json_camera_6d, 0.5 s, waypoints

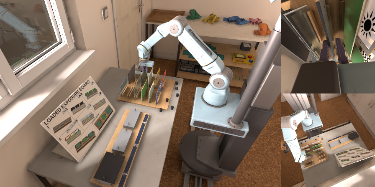R 26 -183 1465, 1 76 65, 96 18 -23, 18. Base. Camera 1665, -1 -76 -65
{"arm": {"position": [0.026, -0.183, 1.465], "rotation": [0.290, -0.629, 0.722, 0.957, 0.180, -0.227], "gripper": 0.018}, "base": [0.000, 0.000, 0.000]}

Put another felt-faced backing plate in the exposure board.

{"arm": {"position": [0.026, -0.183, 1.465], "rotation": [0.290, -0.629, 0.722, 0.957, 0.180, -0.227], "gripper": 0.000}, "base": [0.000, 0.000, 0.000]}
